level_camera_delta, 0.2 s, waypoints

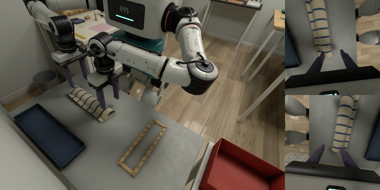R -281 463 534, 0 100 0, -59 0 -81, 68. L -111 465 412, 0 100 0, 59 0 81, 68. Base. Camera 523, 5 71 70, 100 -6 0

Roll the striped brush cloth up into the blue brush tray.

R499503498 L498502499 B500500500
